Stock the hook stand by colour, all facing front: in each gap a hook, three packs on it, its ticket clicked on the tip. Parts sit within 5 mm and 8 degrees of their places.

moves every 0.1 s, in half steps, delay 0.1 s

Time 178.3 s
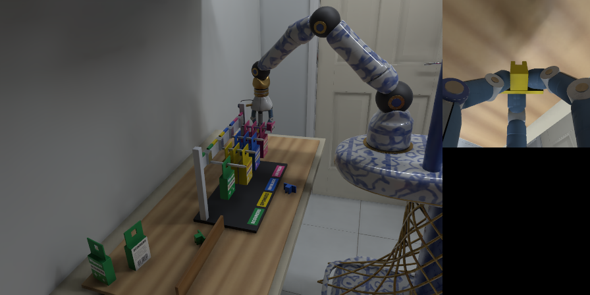C525 R534642601499600500524500597009t500488646i514510646m492505645e582534554

hold
Rm526484478
R500498498
R501486487500502500500
R502470471500504500500
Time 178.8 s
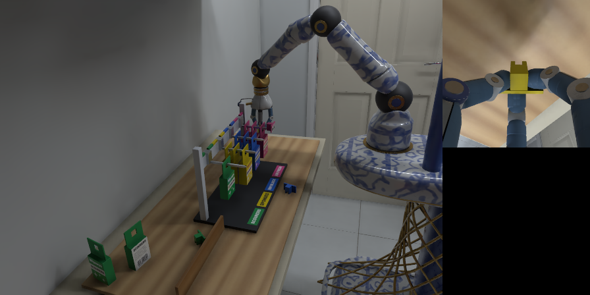C525 R534642601500600500524500597009t500488646i514510646m492505645e582534554

R501450451498508502500
R500434436498510502500
R500422424498512500500t500526483i469479475m528484476
R500418416498512500500t500529480i466477470m531482471
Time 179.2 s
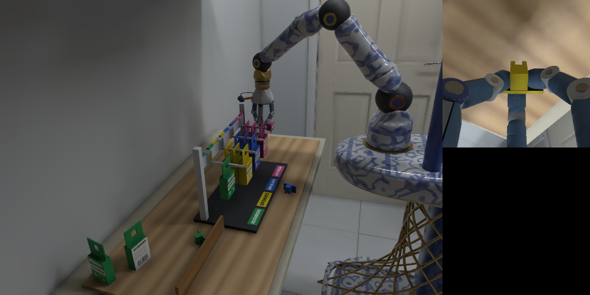C525 R534632592498600500529501596009t500488646i514510646m492505645e589528547

R499418412498514500500t500531477i463476466m534480467
R496420409498516500500t500533475i462475463m535479464
R495426405498518500500
R494434399500518500500t500532476m534479465
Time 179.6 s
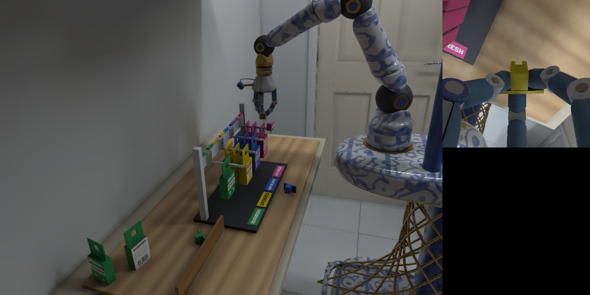C525 R533614573497600499539502592009t500489645i514510646m493505645e601520538

R493448393500518498500
R490464388500520498500
R487482384500522500500
R488494380500522500500
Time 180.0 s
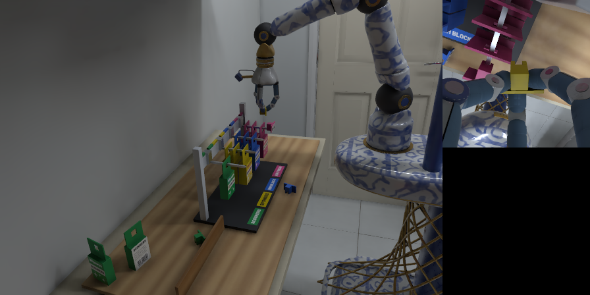C525 R531602550497600500552501585009t500489645i514510646m493505645e609516532

R486506380500520500500
R484514381500520500500
R484520383500522500500
R485522385500522500500
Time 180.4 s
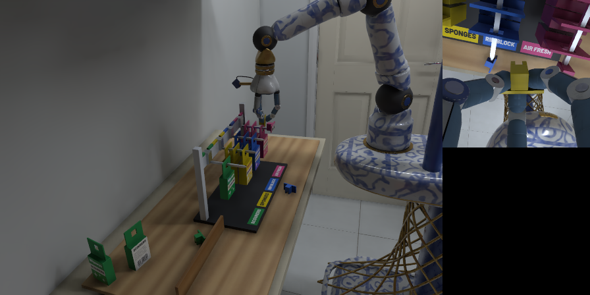C525 R528603524497600502565500576009t500489645i514510646m493505645e608517525

R485522395500520500500
R484522407498518500500
R489516431498512502500
R492510455500508502500t500532475i462474462m534480466
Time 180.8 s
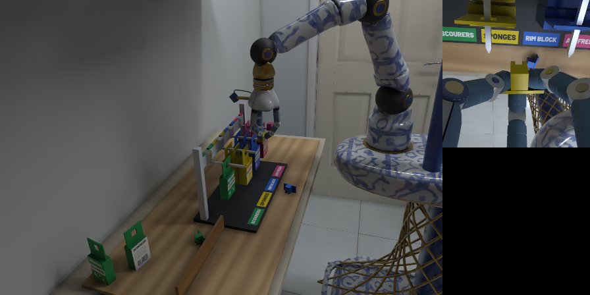C525 R524608501498600503576500565009t500489645i514510646m493505645e602522515

R497504478
hold
R500500502498500500500
hold
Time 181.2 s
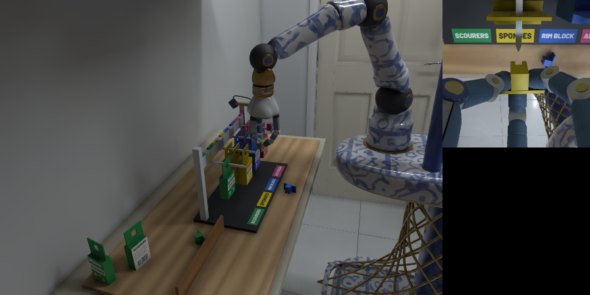C525 R523609494497600503578500563009t500489645i514510646m493506645e600523512

R497500503
R487504505502502498500
R477510509502504498500
R475514508
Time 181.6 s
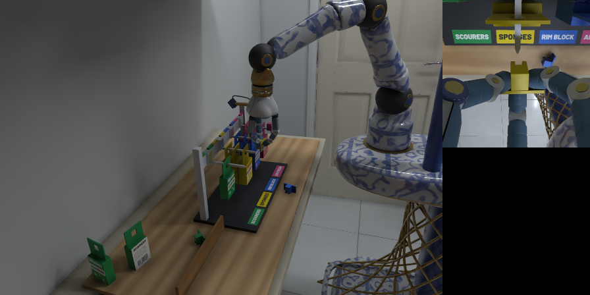C525 R522610495498600503578500562009t500489645i514510646m493506645e599524512

R483512506
R493512504m533479467
R498512502
R500508502
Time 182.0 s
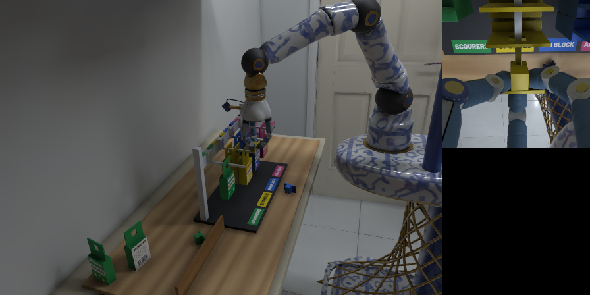C525 R518613496498600503579499561009t500489645i514510646m493506645e595527511

hold
hold
hold
R500510500
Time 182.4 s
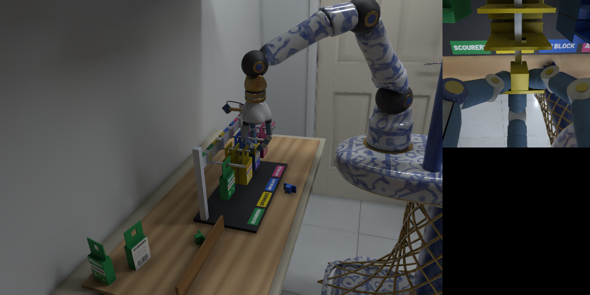C525 R519614496498600503579499561009t500489645i514510646m493506645e595527511

R500522500
R500526500
R500530500502500498500
R500530500t500531477i462476464m535479463
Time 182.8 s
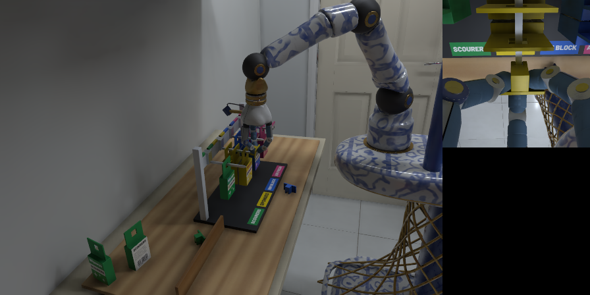C525 R519616496497600504579500561008t500490644i514510645m493506645e595527511

R498524502
R498514502
R498504502
R498494502
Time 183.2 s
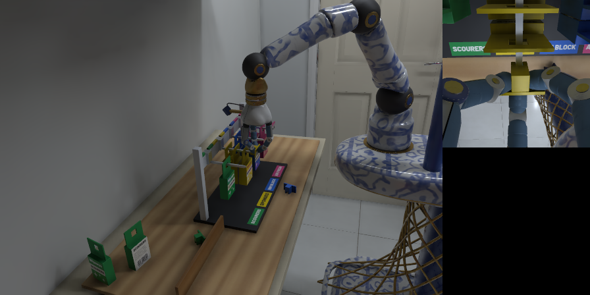C525 R519615496498600504579499561008t500490644i513510645m493506645e595527510

R500486502
R500486502
hold
hold
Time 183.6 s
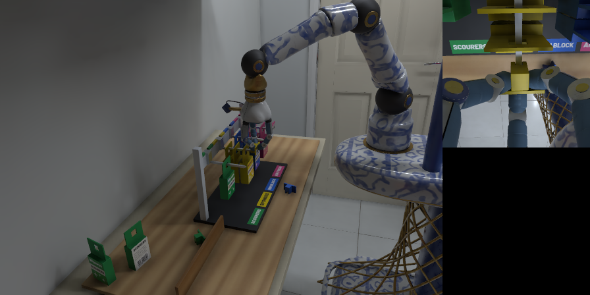C525 R519613496499600504579498561008t500489645i514510645m493506645e595527511

hold
hold
hold
hold
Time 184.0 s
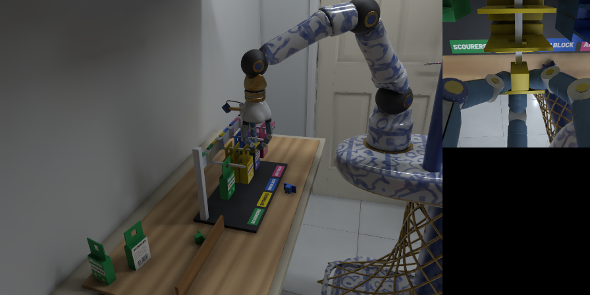C525 R519613496499600504579498561008t500489645i514510645m493506645e595527511

R498504500
R498510500t500525484i469480475m528483475
Rt500509496i488492494m511493494
R500502502t500499500i500500501m501500500
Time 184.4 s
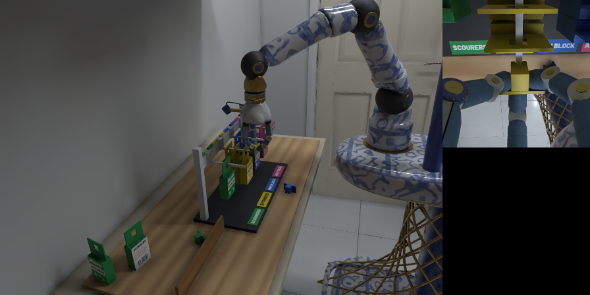C525 R518614496499600504579498561009t500489645i514510646m493506645e595527511

Rt500499500i501500500m500500499
Rt500499499i501500499m499501499
Rt500499499i501501499m499501499
Rt500494500i505502500m494503500
Rt500487500i510504500m487507500
R500500500t500488501i509503500m488506501
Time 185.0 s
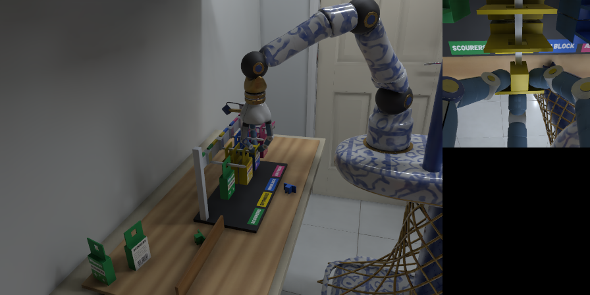C525 R518614496499600504579498561017t500485645i517512646m489508645e595527511

Rt500493501i504501500
Ri500499500m497501501
Rm499500501
Ri499499501
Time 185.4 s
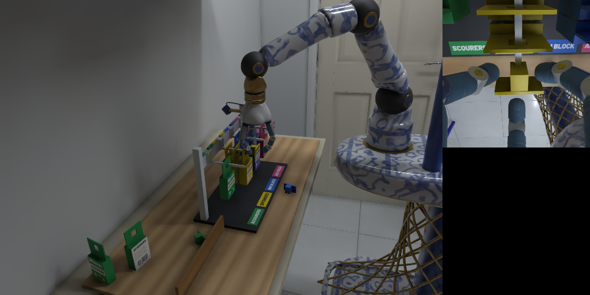C525 R518614496499600504579498561038t500473646i524514646m477514646e595527511

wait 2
R500482500
R504464499
R519454494
R530452487
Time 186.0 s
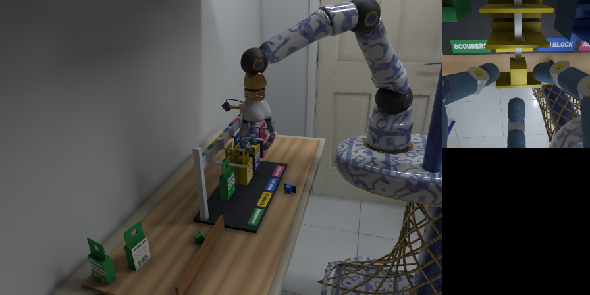C525 R519611496499600504579498561037t500473646i523514647m477513647e596526511

R532460487
R526474490
R513488495
R504496499
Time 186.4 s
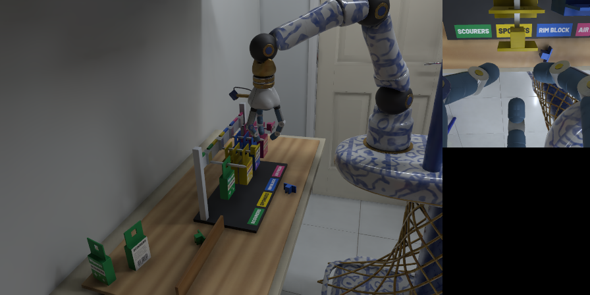C525 R525603494499600504579499561037t500473646i523514647m477513647e602522513

hold
hold
B500501500
B500504500
B500507500
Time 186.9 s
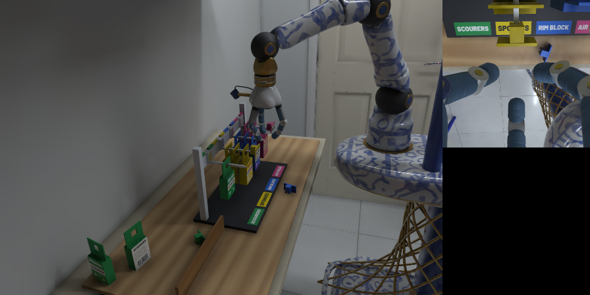C525 R525602494499600504579498561037t500473646i523514647m477513647e602522513

R500500498 B500511500
B500516500
B501520500
B501523500
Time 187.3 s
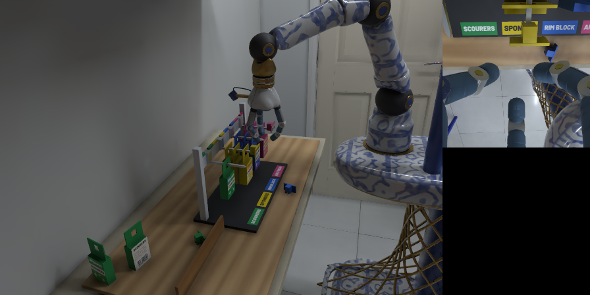C525 R524602489499600504579499561037t500473646i523514647m477513647e601522509

B500526500
B500529499
B501533499
B501536500
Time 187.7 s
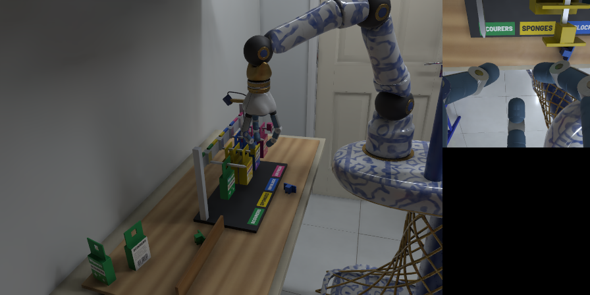C525 R519602479499600504579498561037t500473646i523514647m477513647e596522498

B501538500
B500541500
B500543499
B501545499
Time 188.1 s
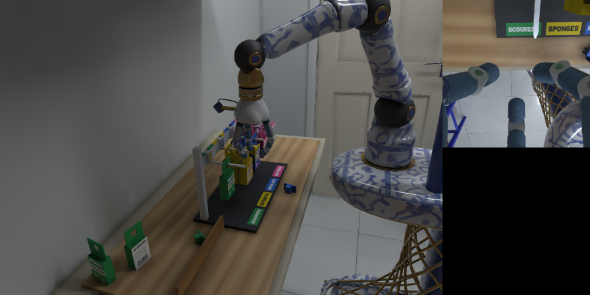C525 R513602464499600504579498561037t500473646i523514647m477513647e590522483

B501547500
B501549500
B501549499
B501550499
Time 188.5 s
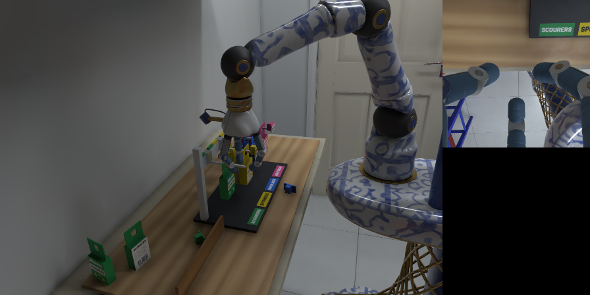C525 R505602445499600504579498561037t500473646i523514647m477513647e582522464

B501551500
B501551500
B501551499
B501550499
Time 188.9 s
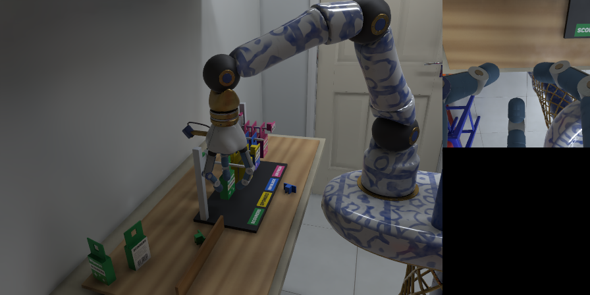C525 R496602425499600504579498561037t500473646i523514647m477513647e573522444

B501549500
B501549500
B501547499
B501545499
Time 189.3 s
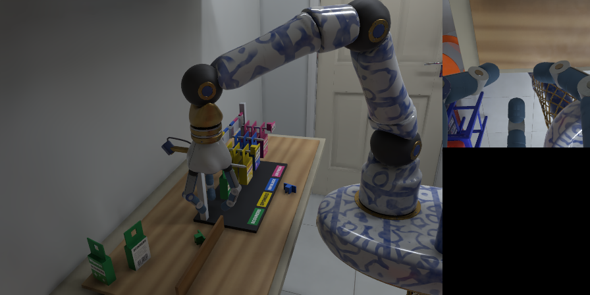C525 R487602405499600504580498561037t500473646i523514647m477513647e564522424

B500543500
B500541500
B501539500
B501537499
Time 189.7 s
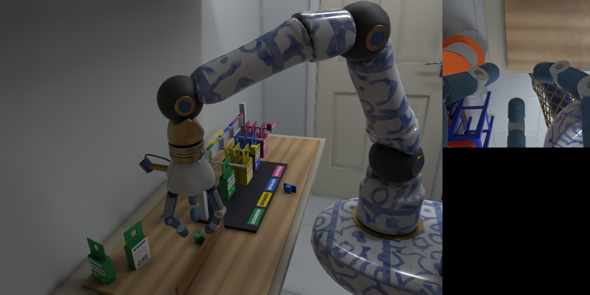C525 R480602388499600504580498561037t500473646i523514647m477513647e557522407

B501533499
B500530500
B500527500
B500523500
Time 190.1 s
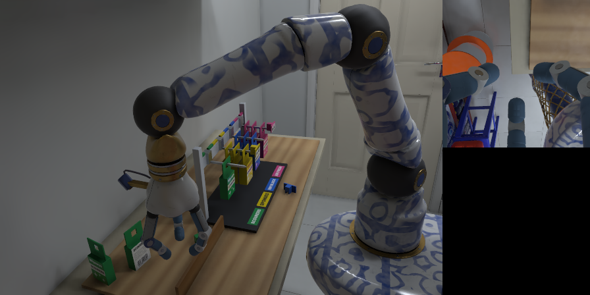C525 R474602374499600504580498560037t500473646i523514647m477513647e551522393

B501519500
B501516500
B500512500
B500508500
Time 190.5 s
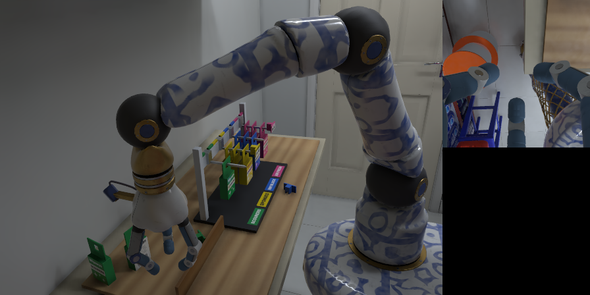C525 R470602366499600504580498560037t500473646i523514647m477513647e548522385

hold
hold
hold
hold
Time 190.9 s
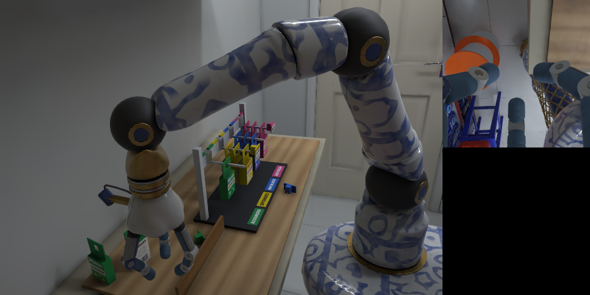C525 R470602364499600504580498560037t500473646i523514647m477513647e547522383

hold
hold
R498500502i499499500m501499500
R491504516t500504501i495497500m505497500
R481508533
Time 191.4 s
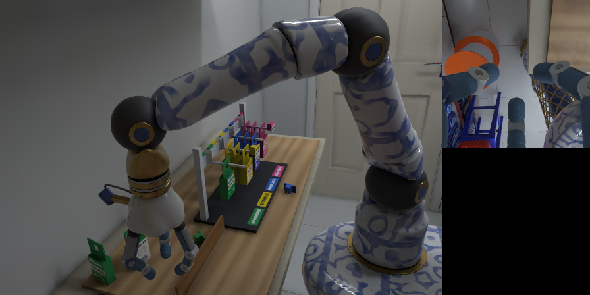C525 R470602365499600504580498560037t500473646i523513647m478513647e547522383

R469512556t500505500i495497500m505497500
R457516575498500498500t500504498i495497498m505497498
R450520589t500514494i483490491m517490491
R445522596498504500500t500504499i495497498m505497498
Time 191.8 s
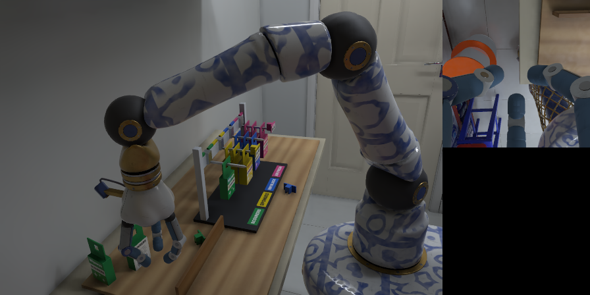C525 R463605376500600503580498560025t500479646i517510647m483510647e542524386

R444524600500508502500t500509496i488493494m511493494
R445524602500508500500t500495503i508505504m491505504
R447522602500508500500t500495503i508505504m491505504
R449520603498508502500
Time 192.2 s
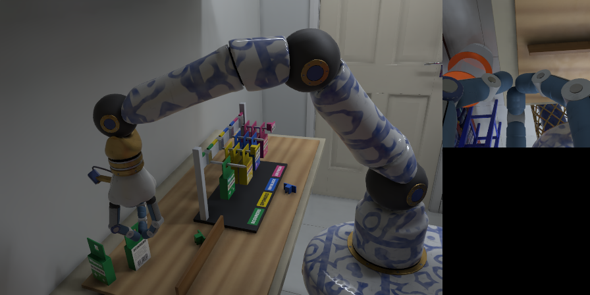C525 R452610397500600503582498557004t500487643i508504642m492504642e531530391

R449520603498510502500
R451520601498510500500m499501501
R455520592498508500500
R462516580498506502500
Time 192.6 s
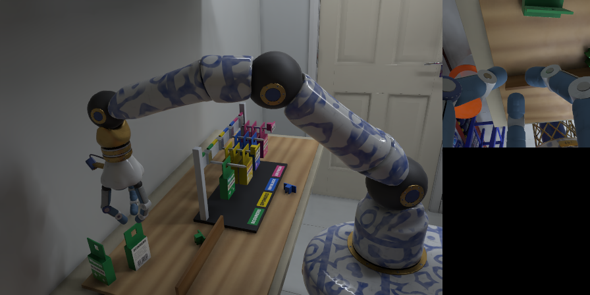C525 R440614420501600501586499551021t500481647i516509646m483509646e518540401

R473510561498504502500
R482506539
R490504519500502500500
hold
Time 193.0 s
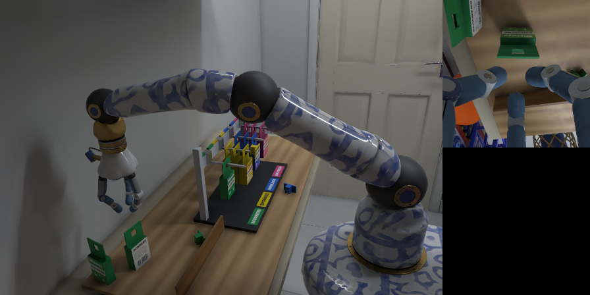C525 R434617433500600500587500548022t500481647i516509646m484510647e512549410

hold
hold
R502516500
R502536500500502502500
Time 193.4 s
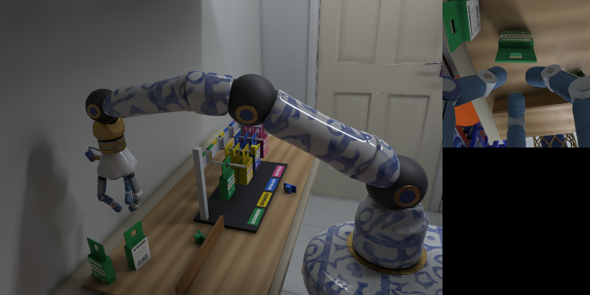C525 R434617434500600500588500548022t500481647i516509646m484510647e511550410

R502554498
R502562498t500503500i498499500m502499500
R500556498t500505500i496498500m504497500
R500540500t500505500m504497500
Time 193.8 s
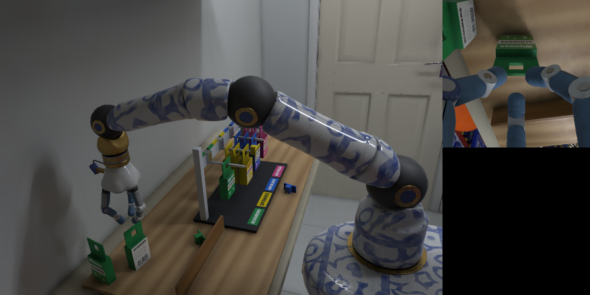C525 R434628434500600500588500547021t500482647i516509646m484509647e510551409

R500518500t500505500i496497500m505497500
Rt500505500i496497500m505498500
R500500500t500505500i496497500m505498500
Rt500505500i496498500m505497500
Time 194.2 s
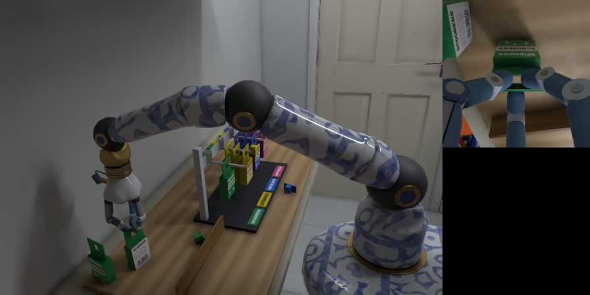C525 R434633434500600500588500547009t500488647i511506647m489506647e509552409

Rt500501500i495498500m501499500
R500498502i495497500
R500484502t500502499i496498499m503498498
R500466500t500506497i495498496m508495496
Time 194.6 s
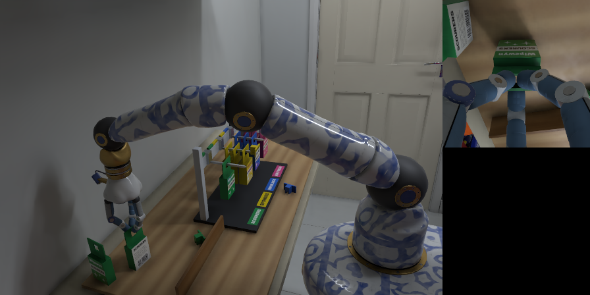C525 R434633434500600500588500547004t500490647i508504648m490506648e509552409

R500446500t500509496i492496494m512493494
R500436500t500510495i489494493m515492492
R502446500m514492492
R502462500
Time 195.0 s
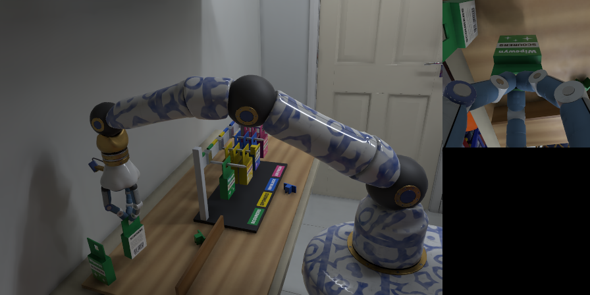C525 R434623434499600500588501547001t500492646i507503646m491505648e511550409

R500480500i490495494
hold
R500500500
R500498500
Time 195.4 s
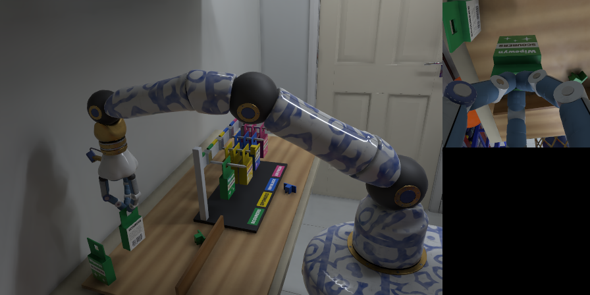C525 R434618434500600500588500547001t500492646i507503646m491505647e512549409

R502498502502498500500
R513498503502488500500
R526498509500474500500
R545496517500458502500
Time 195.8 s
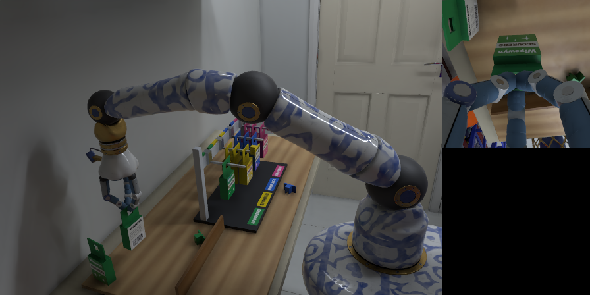C525 R435618434500600501586500550001t500492646i507503646m491505647e512548409

R558492522500442502500
R569492524502432500500
R573492527502426500500
R575492526502424500500i490496494m513491492
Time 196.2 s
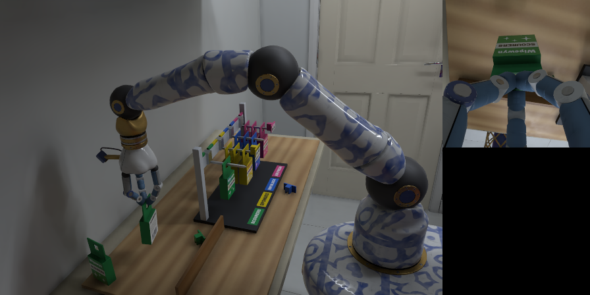C525 R447617438498600501560500580001t500492646i507503646m491505647e522536410

R575492526502424500500
R576492528502424498500
R576492528502424498500
R575492526502424500500
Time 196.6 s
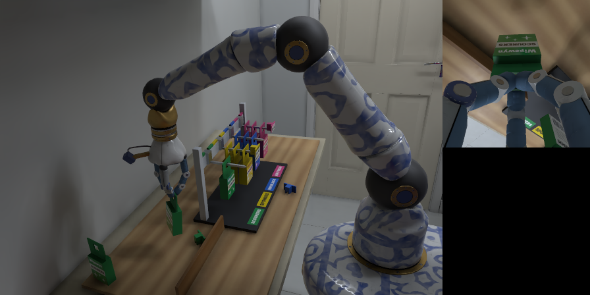C525 R463615444497600502506499600001t500492646i507503646m491505647e536526414

R573492527502424500500
R574494529503422497500
R574494529503422497500
R574494529502424498500
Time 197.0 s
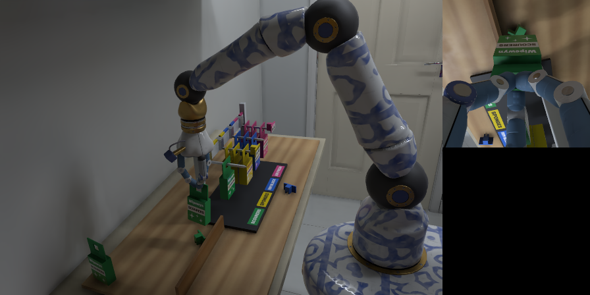C525 R480614450497600502451497587001t500492646i507503646m491505647e549519416

R572494529502424498500
R568496530503424497500
R566496530504424499500
R565496533504424499500
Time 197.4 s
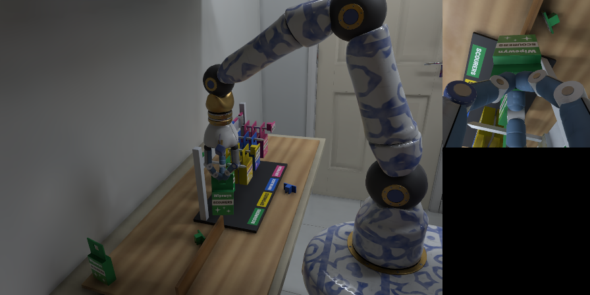C525 R495613456496600502411496546001t500492646i507503646m491505647e560515416

R561496534503424497500i490497494m514491491
R551500538503424497500
R542502542506424499500
R536502541506430499500
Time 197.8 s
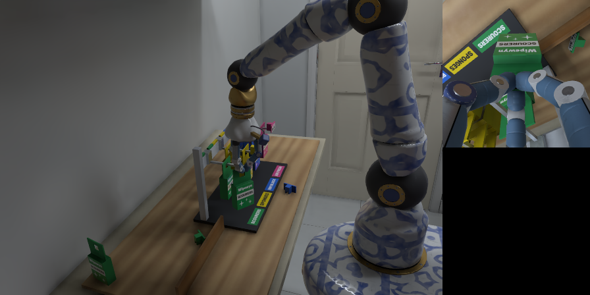C525 R508613463495600502401495491001t500493646i507503646m491505647e567514416

R529502537503438497500
R517502529503452497500
R511502520502468500500
R506500511502484500500
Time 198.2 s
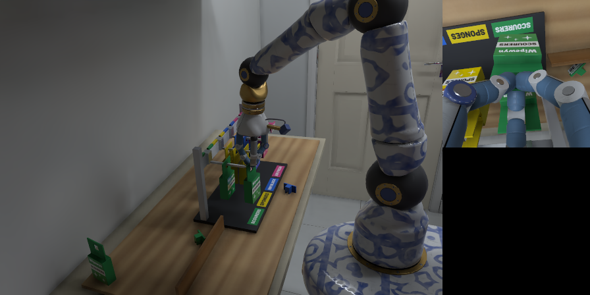C525 R514613471495600503415497447001t500493646i507503646m491505647e568514417

R503500503502496500500
hold
hold
R480500504503500503500i490498495
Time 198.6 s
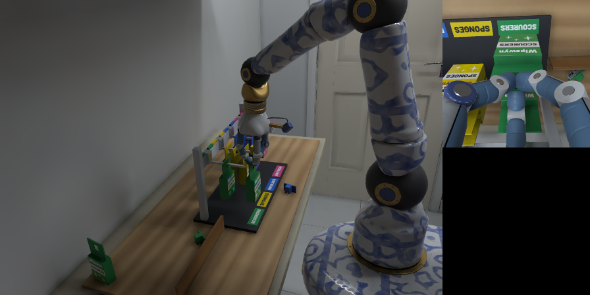C525 R515614473495600503419498442001t500493646i507503646m491505647e568514418

R461500509506498507500
R448500516506498509500
R443500521504500509500
R447500520504500509500
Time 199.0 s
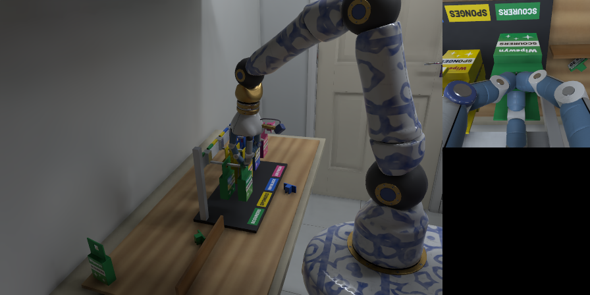C525 R508614475491599506419496441001t500493646i507503646m491505647e565515419

R455500518504500509500
R464500514504500507500
R472502510501500506500
R485500505501500504500
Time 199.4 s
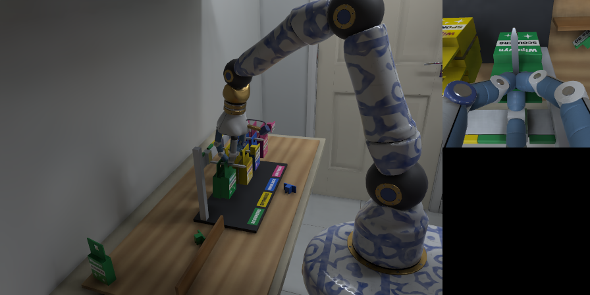C525 R498614479485599509420493441001t500493646i507503646m491505647e560516423

hold
R500498500
hold
hold
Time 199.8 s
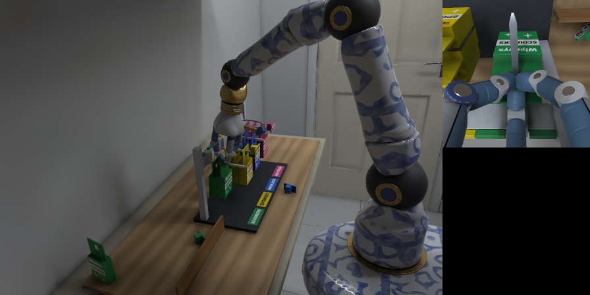C525 R496614480484598509420492441001t500493646i507503646m491505647e559517424

R498500500
hold
R498500500
hold
